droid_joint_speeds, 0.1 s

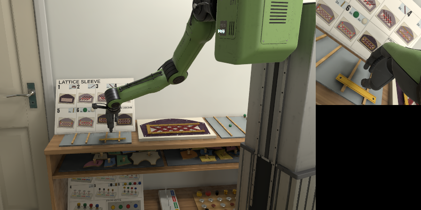R joints -3 43 68 -74 102, 320 -622 71, -2 -12 -99, -22 -97 12, 24, tips 15 27 124, 24 66 125, 6 66 125, -10 40 66. Torso joints 909. Base. Camera 608 652 548, -37 -89 -27, -92 39 0

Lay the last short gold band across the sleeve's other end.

[0.11, -0.08, 0.01, -0.21, 0.07, 0.75, 0.000, 0.000, 0.000, 0.000, 0.000, 0.000, 0.000, 0.000, 0.000, 0.000, 0.000, 0.000, 0.000, 0.000, 0.000, 0.00]
